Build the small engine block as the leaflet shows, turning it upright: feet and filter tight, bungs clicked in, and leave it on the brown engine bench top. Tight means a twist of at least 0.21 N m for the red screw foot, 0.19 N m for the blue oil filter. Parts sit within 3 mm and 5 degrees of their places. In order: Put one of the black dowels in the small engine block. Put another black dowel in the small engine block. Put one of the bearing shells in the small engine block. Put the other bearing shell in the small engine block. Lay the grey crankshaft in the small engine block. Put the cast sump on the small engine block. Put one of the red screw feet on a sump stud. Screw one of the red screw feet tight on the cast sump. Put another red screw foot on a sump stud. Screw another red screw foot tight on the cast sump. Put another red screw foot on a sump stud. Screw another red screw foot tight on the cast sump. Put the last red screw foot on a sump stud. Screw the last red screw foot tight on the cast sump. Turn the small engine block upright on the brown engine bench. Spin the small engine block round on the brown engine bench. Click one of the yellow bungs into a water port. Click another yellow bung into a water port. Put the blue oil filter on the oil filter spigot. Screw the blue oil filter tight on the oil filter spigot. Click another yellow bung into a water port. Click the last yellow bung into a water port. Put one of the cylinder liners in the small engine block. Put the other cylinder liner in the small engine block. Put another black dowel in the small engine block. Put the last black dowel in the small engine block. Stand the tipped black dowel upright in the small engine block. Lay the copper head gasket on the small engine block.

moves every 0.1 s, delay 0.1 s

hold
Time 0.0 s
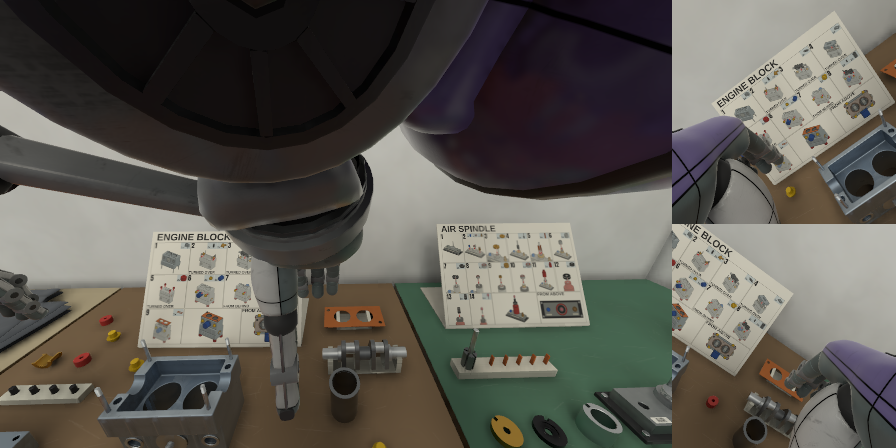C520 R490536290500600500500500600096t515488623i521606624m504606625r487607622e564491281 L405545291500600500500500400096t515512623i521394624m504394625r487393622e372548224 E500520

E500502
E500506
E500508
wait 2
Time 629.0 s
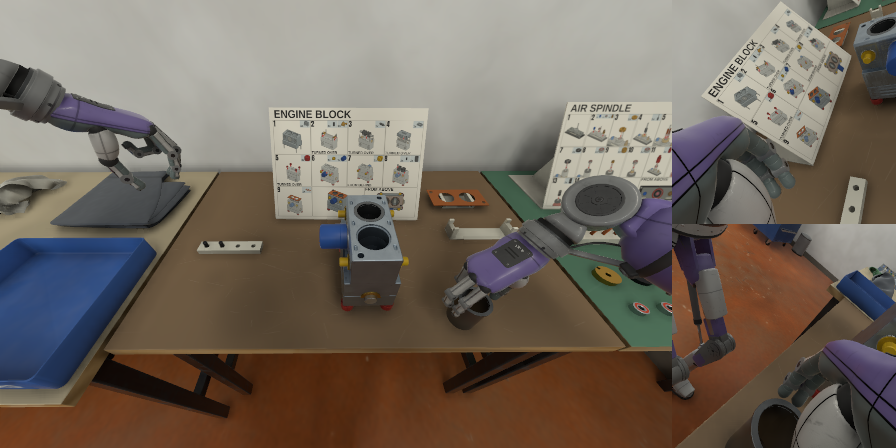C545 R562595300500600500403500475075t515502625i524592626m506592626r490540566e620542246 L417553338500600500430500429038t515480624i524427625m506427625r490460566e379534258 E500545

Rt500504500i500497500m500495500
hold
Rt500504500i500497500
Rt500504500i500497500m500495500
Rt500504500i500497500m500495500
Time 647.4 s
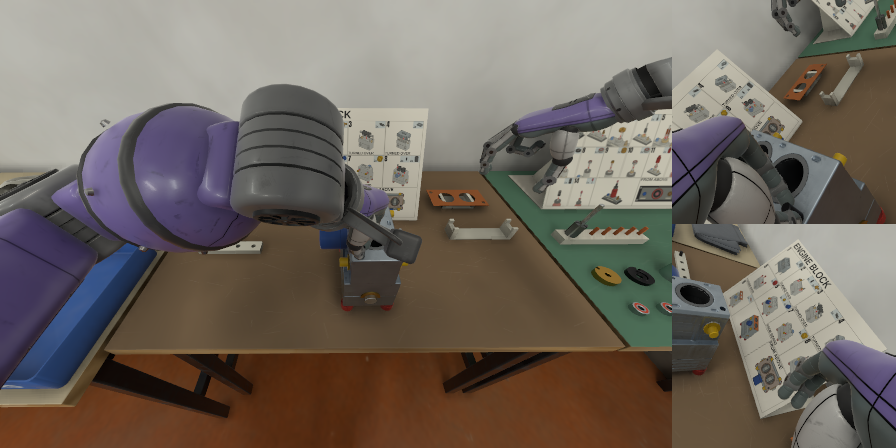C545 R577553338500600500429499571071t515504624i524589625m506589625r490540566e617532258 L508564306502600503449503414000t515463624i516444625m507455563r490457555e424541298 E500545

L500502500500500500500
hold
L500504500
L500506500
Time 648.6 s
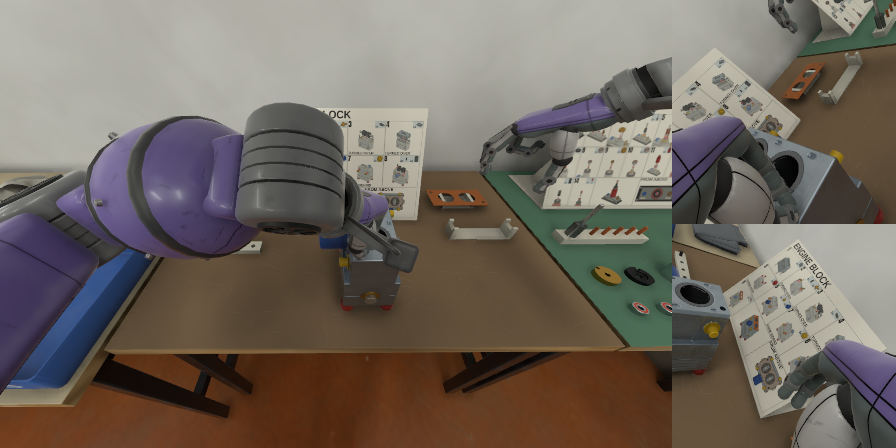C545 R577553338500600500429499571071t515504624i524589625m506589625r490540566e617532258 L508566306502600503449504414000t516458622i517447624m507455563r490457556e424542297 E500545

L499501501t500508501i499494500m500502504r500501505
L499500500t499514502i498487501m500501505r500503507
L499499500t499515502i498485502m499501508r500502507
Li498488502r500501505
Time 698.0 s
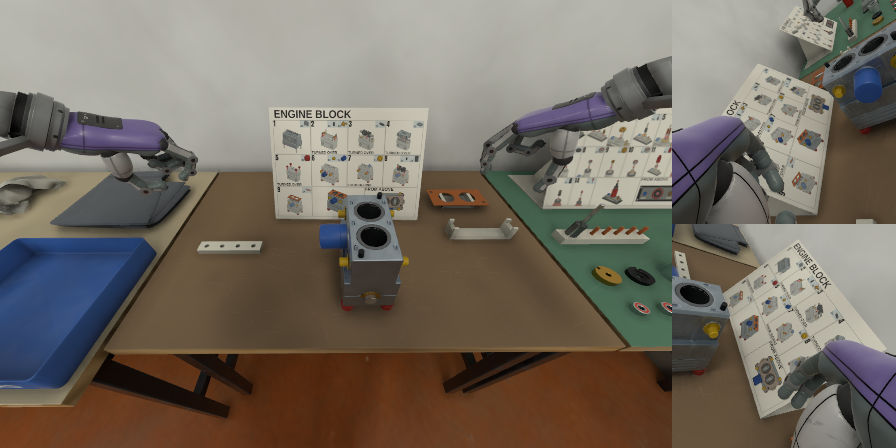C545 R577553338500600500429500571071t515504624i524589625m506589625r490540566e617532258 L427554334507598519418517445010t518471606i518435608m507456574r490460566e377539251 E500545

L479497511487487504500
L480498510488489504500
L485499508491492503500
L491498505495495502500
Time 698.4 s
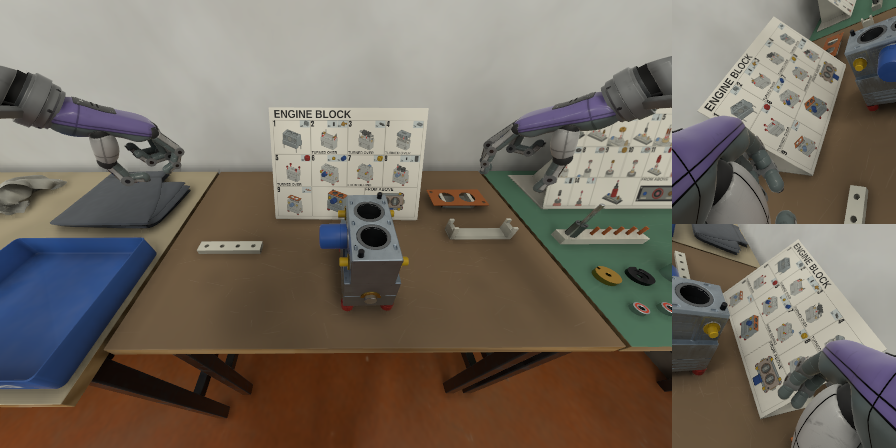C545 R577553338500600500429500571071t515504624i524589625m506589625r490540566e617532258 L419553337501600503427503432010t518471606i518435608m507456574r490460566e379538257 E500545

L496493502497497501500e502494506
L498486500
L500475500
L500467500
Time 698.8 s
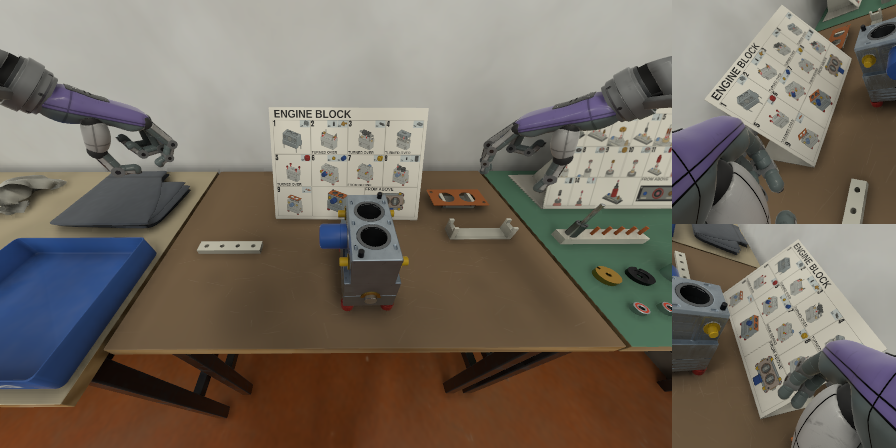C545 R577552338500600500429500571071t515504624i524589625m506589625r490540566e617532258 L417549338500600499429500429010t518471606i518435608m507456574r490460566e381536261 E500545

L501471500
L500481500
L500491501
hold
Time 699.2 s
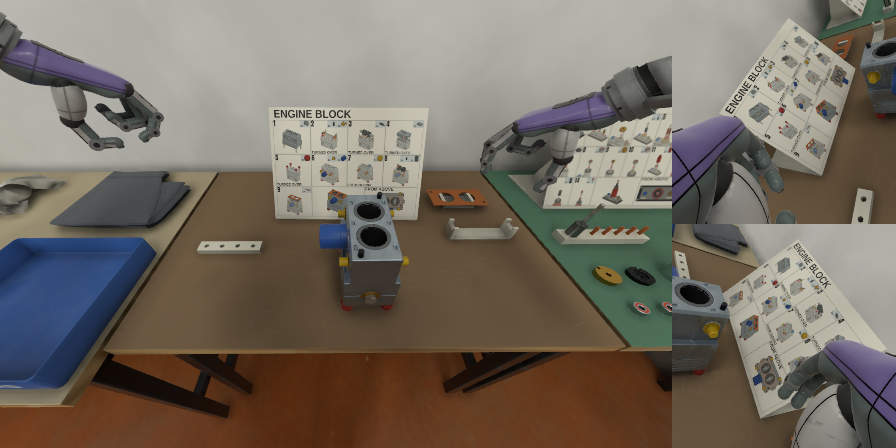C545 R577552338500600500429500571071t515504624i524589625m506589625r490540566e617532258 L417538338500600500429500429010t518471606i518435608m507456574r490460566e383533265 E500545

L500500500
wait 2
B505496500
B514489500
B525482499
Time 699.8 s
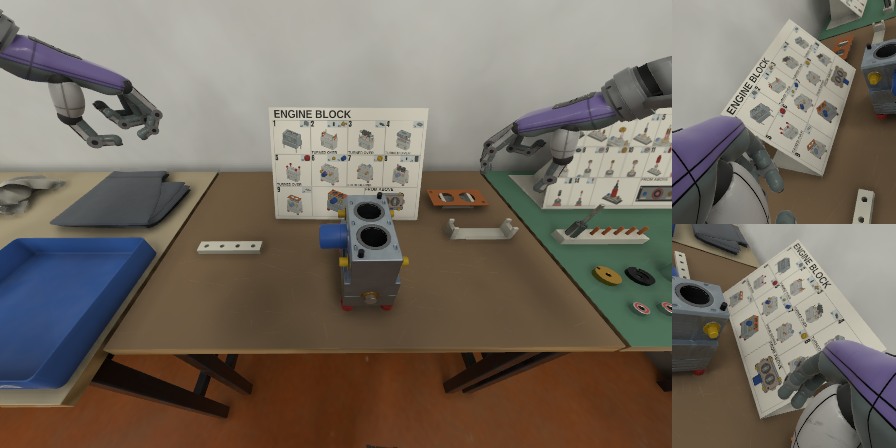C545 R577552338500600501429499571071t515504624i524589625m506589625r490540566e617532258 L417538338500600500429500429010t518471606i518435608m507456574r490460566e383532266 E500545

B534476499
B540471499
B543468499
B545466498
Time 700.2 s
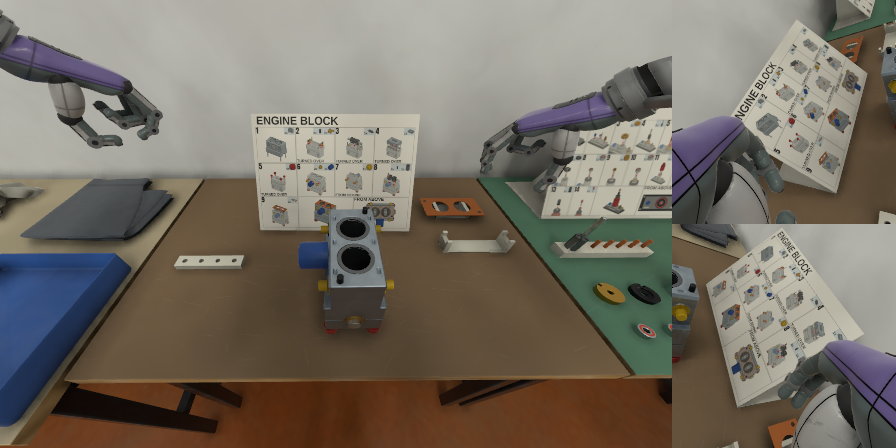C545 R577552338500600500429500571071t515504624i524589625m506589625r490540566e619532260 L417538338500600500429500429010t518471606i518435608m507456574r490460566e385532268 E500545

B544467498
B541470499
B535475499
B526481499
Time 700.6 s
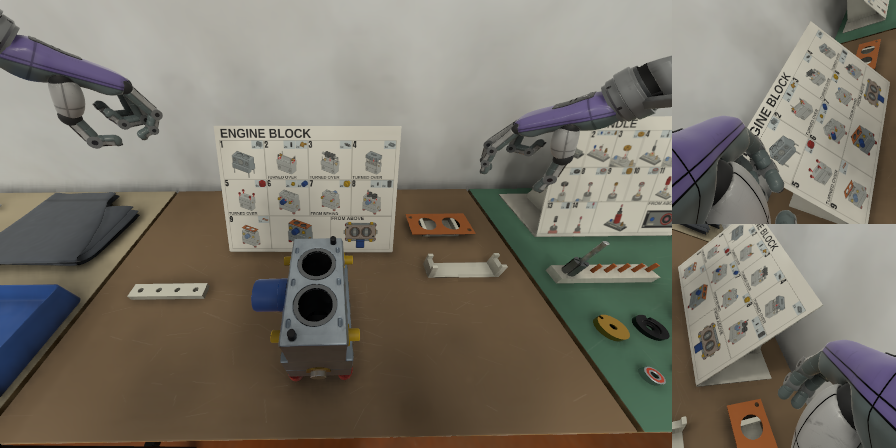C545 R577553338500600500429499571071t515504624i524589625m506589625r490540566e616532257 L417538338500600500429500429010t518471606i518435608m507456574r490460566e383532265 E500545

B516488500
hold
hold
hold
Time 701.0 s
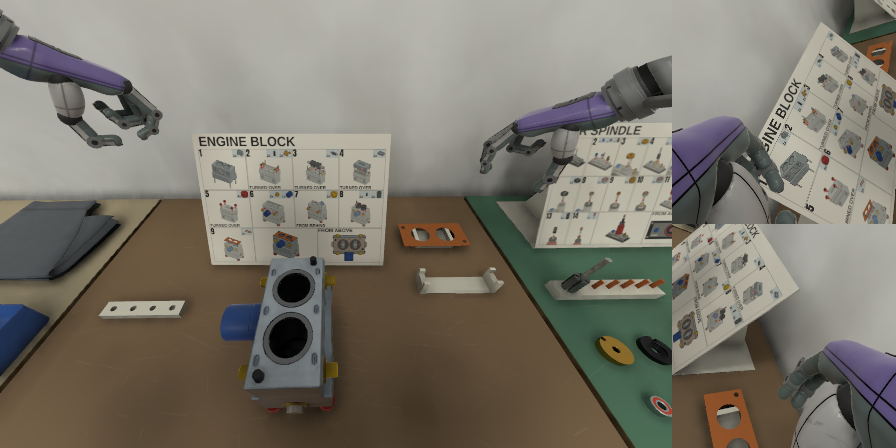C545 R577553338499600500429500571071t515504624i524589625m506589625r490540566e616532257 L417538338500600499429499429010t518471606i518435608m507456574r490460566e382532265 E500545

hold
hold
hold
hold
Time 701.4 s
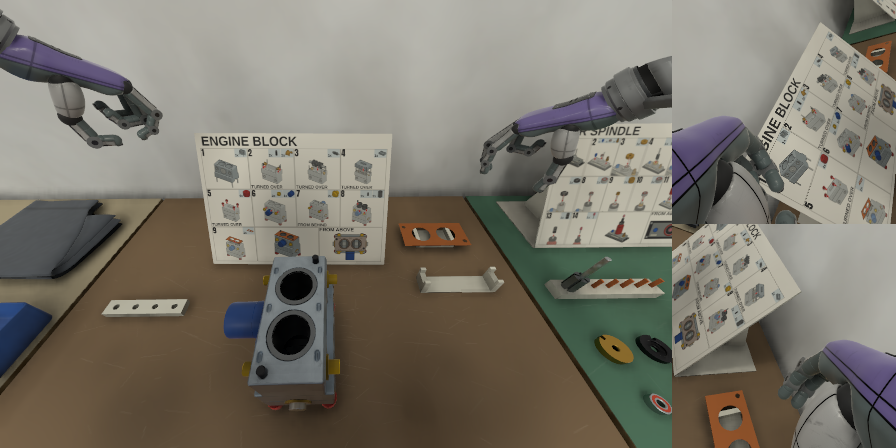C545 R577553338500600500429499571071t515504624i524589625m506589625r490540566e617532258 L417538338500600500429500429010t518471606i518435608m507456574r490460566e383532265 E500545

hold
Ri500501500m500499500
Rt500496501i498505501m499487496
Rt500491500i495511500m499466482
Rt500486499i494512499m499459463
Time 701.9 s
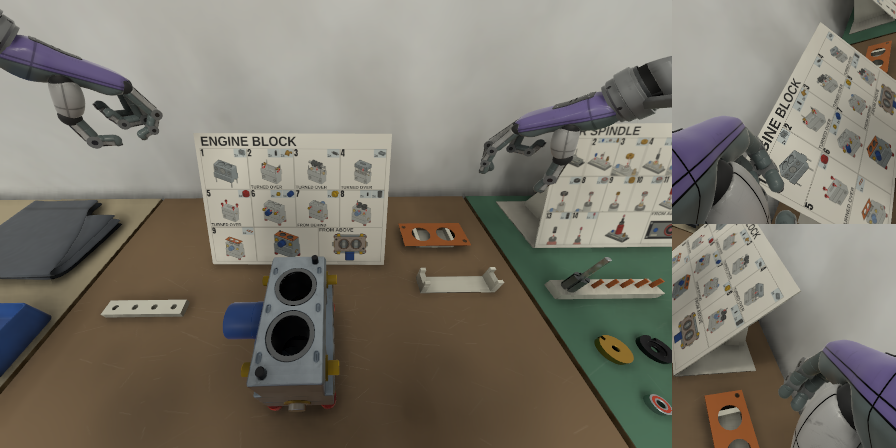C545 R577552338500600500429500571071t515502625i523593626m506582623r490540566e617532258 L417538338500600500429500429010t518471606i518435608m507456574r490460566e383532266 E500545

Rt500488498i494510498m501469459
Ri498506499m501487471
Ri498502499m501496488
Ri499500500m500499494
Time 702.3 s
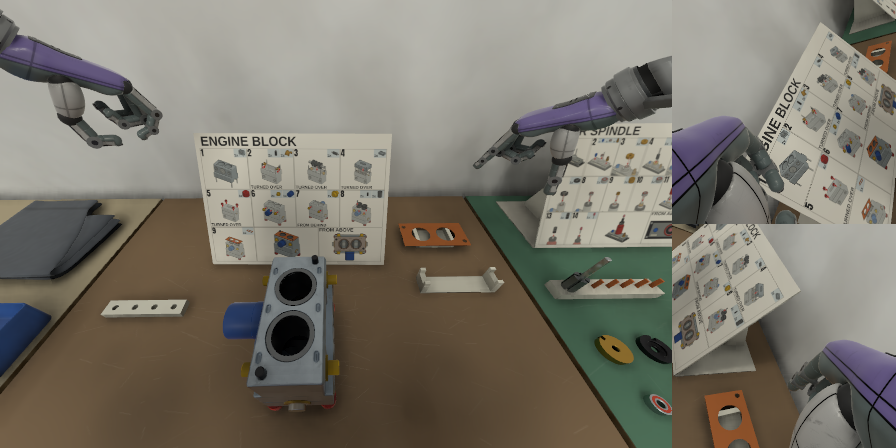C545 R577552338500600500429499571071t515489623i517605624m506544580r490540566e617532258 L417538338500600500429500429010t518471606i518435608m507456574r490460566e383532266 E500545

Rm500500495
hold
hold
R498505502500497500500t500509501i499497501
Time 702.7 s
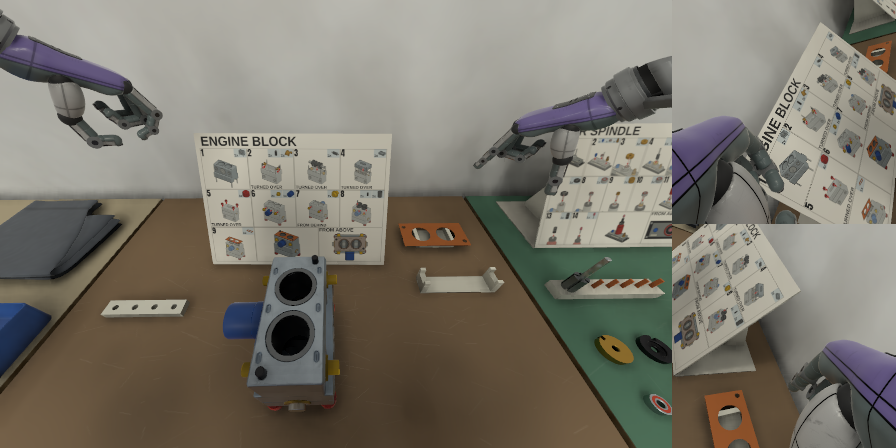C545 R577552338500600500429499571072t515488623i516605624m506544574r490540566e617532258 L417538338500600500429500429010t518471606i518435608m507456574r490460566e383532266 E500545

R497513504500494500500t500514501i499491501
R494524508500489500500t500515499i500488501
R491532511500485500500t500513493i500488499
R489538513500482500500t500513486i500488491
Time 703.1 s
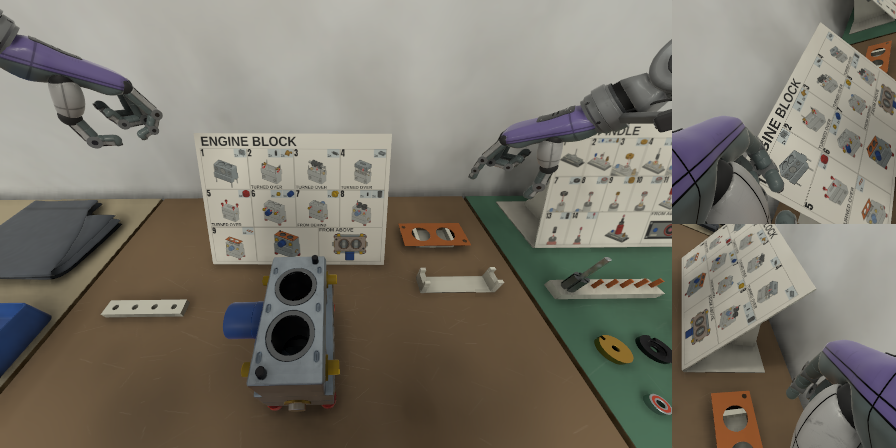C545 R575559340500600500421499562051t515503623i515594625m506544574r490540566e616534260 L417538338500600500429500429010t518471606i518435608m507456574r490460566e383532266 E500545

R489540513500481500500t501511485i501487484
R489541513500480500500t501510489i501489484
R489540513500481500500t501512494i501490490
R489540513500481499500t501508498i501490497
